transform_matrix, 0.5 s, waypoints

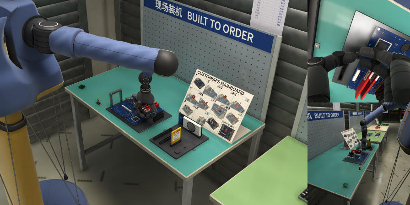R 524 -429 49, 1 0 -100, -23 97 0, 6, tips 0 -17 159, 15 12 160, -15 11 160. Base. Camera -777 -1670 1309, 62 56 -54, 67 -74 1
matrix: -0.973 -0.231 0.009 0.524 -0.231 0.973 0.002 -0.429 -0.009 0.000 -1.000 0.049; gripper: 0.006; thumb: 0.000 -0.017 0.159; index: 0.015 0.012 0.160; middle: -0.015 0.011 0.160
base: 0.000 0.000 0.000

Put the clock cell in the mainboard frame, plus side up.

matrix: -0.900 -0.435 0.004 0.482 -0.435 0.900 0.008 -0.321 -0.007 0.006 -1.000 0.043; gripper: 0.000; thumb: 0.000 -0.013 0.157; index: 0.015 0.010 0.158; middle: -0.015 0.009 0.159
